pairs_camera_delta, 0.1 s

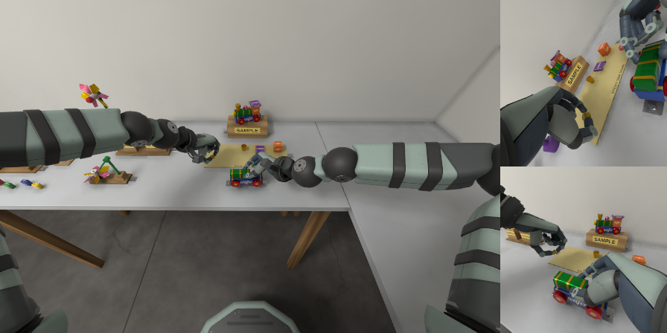R -13 16 552, -75 46 48, -2 -74 68, 9, tips 12 25 104, 13 54 105, 6 38 52, -8 36 47. L -123 -29 607, 12 63 76, -49 71 -51, 5, tips 15 -26 90, 15 -50 92, 5 -38 54, -8 -35 48. Base. Head 0 47. Camera 473, 0 -68 -73

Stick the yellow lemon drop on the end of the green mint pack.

R: position x=+0 y=+0 z=+0 grip=-9 thumb thumb_x=+1 thumb_y=+14 thumb_z=-4 index index_x=+2 index_y=-15 index_z=-5 middle middle_x=+0 middle_y=+0 middle_z=+1 ring ring_x=+0 ring_y=+0 ring_z=+0 | L: position x=+5 y=+4 z=-8 rotation rx=-3.1 ry=+3.8 rz=-8.4 grip=-5 thumb thumb_x=+0 thumb_y=-3 thumb_z=-2 index index_x=+1 index_y=+4 index_z=-2 middle middle_x=+0 middle_y=+0 middle_z=+0 ring ring_x=+0 ring_y=+0 ring_z=+0
